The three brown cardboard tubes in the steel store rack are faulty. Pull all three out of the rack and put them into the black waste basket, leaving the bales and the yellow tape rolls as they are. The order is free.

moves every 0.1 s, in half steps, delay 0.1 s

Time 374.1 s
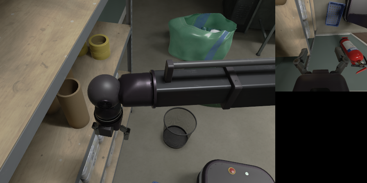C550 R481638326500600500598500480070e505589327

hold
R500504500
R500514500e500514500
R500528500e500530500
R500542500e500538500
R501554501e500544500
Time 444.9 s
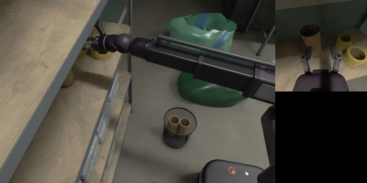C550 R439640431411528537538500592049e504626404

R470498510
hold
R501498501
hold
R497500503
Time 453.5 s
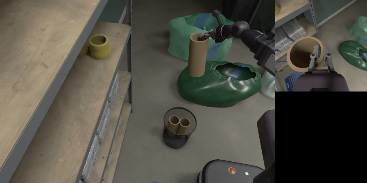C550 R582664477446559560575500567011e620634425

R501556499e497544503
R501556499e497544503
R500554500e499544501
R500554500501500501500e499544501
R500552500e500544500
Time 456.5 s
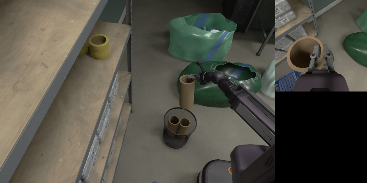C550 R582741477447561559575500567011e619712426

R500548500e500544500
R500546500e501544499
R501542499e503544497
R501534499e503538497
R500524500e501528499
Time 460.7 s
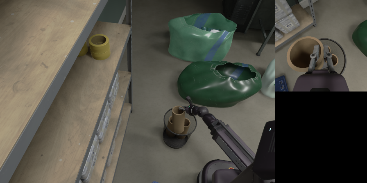C550 R582823477447560560575500567011e619794426

R501514499e501516499
Re500506500
hold
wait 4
R500502500
R500504500e500506500
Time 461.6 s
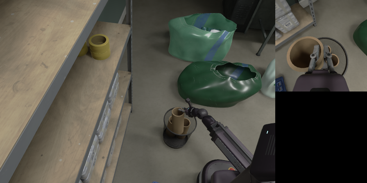C550 R582826477447560560575500567011e619796425

R500506500e500508500
R500506500e500508500
R500506500e500508500
R500508500e500510500
R500508500e500510500
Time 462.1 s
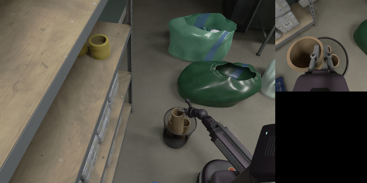C550 R582827477447560560575500567011e619798425

R500508500e501510499
R501508499e501510499
R501510499e501512499
R500510500e501512499
R500510500e500512500
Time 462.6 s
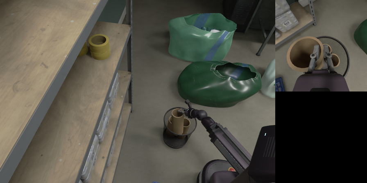C550 R582830477447560560575500567011e619801425

R500510500e500512500
R500510500e501512499
R500510500e500512500
R500510500e500512500
R500508500e500510500
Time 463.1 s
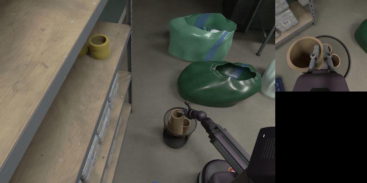C550 R582833477447560560575500567011e619803425

R501508499e500510500
R501508499e501510499
R500506500e500508500
R500504500e500506500
R500504500e500506500
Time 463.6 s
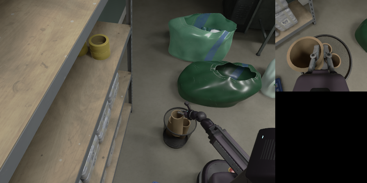C550 R582834477447560560575500567011e619805425

R500504500e500506500
Re500504500
hold
hold
R500502500500500500540
R500502500500500500540
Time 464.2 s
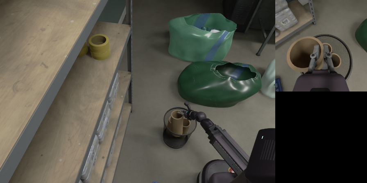C550 R582835477447560560575500567011e619806425

R500500500499500501540
R500500500499500501540
R500500500500500500538
hold
hold
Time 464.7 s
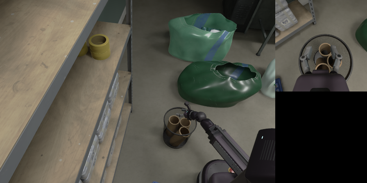C550 R582835477446560560575500567051e619806425

hold
hold
hold
hold
hold
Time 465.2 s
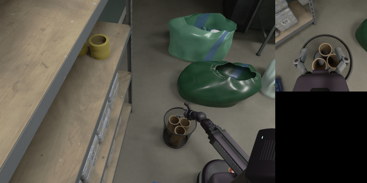C550 R582835477446560560575500567070e619806425

hold
hold
hold
hold
hold
